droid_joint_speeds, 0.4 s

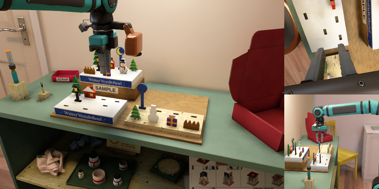R joints 34 -9 107 1 82 80, 476 -275 178, 0 1 -100, 91 -41 0, 24. Camera -290 -325 454, 89 -9 -45, -10 -99 -1

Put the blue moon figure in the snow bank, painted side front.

[0.37, 0.16, -0.10, 0.00, -0.06, -0.37, 0.78]
